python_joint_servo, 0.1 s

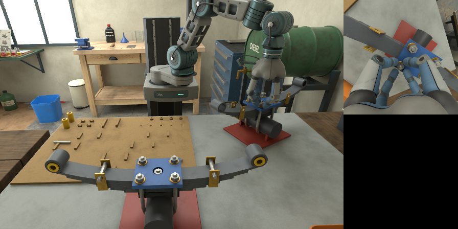R joints -37 -2 25 84 0 71 -64, 521 372 166, 0 0 -100, -22 97 0, 24, tips 0 -22 158, 22 0 158, 0 22 157, -22 0 157. Torso joints 591. Base. Camera 1216 36 487, -89 1 -46, 2 100 -2
arm.servo_j([-0.652, -0.037, 0.436, 1.462, 0.003, 1.244, -1.109])
arm.gripper.move(0.024)
arm.move_thumb(0.000, -0.022, 0.158)
arm.move_index(0.022, 0.000, 0.158)
arm.move_middle(0.000, 0.022, 0.157)
arm.move_ring(-0.022, 0.000, 0.157)
torso.move(0.591)
base.move(0.000, 0.000, 0.000)

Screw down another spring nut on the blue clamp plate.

arm.servo_j([-0.656, -0.034, 0.437, 1.460, 0.004, 1.244, -1.093])
arm.gripper.move(0.018)
arm.move_thumb(0.000, -0.016, 0.158)
arm.move_index(0.016, 0.000, 0.158)
arm.move_middle(0.000, 0.017, 0.157)
arm.move_ring(-0.017, 0.000, 0.157)
